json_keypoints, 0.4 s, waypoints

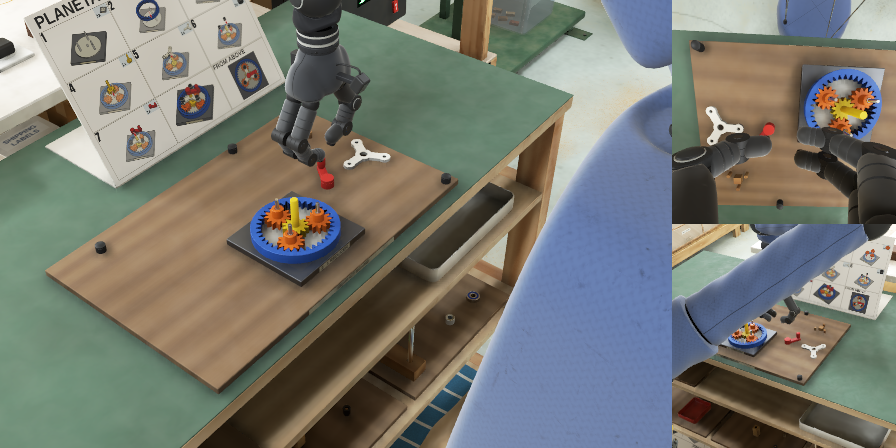R 657 -133 108, -1 1 -100, -10 100 2, 27, tips 0 -26 159, 15 24 160, -15 23 160. Camera -186 630 927, 55 -52 -65, -69 -72 -2
{"arm": {"points": [658.5, -134.9, 227.8, 659.1, -156.4, 107.5, 654.5, -109.9, 108.2], "thumb": [0.0, -25.6, 158.6], "index": [15.2, 23.9, 159.7], "middle": [-15.2, 23.3, 160.0]}}

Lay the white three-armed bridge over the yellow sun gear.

{"arm": {"points": [696.6, -234.1, 178.3, 688.6, -255.9, 58.3, 704.7, -211.9, 58.4], "thumb": [0.0, -25.5, 158.7], "index": [15.2, 24.0, 159.7], "middle": [-15.2, 24.0, 159.9]}}
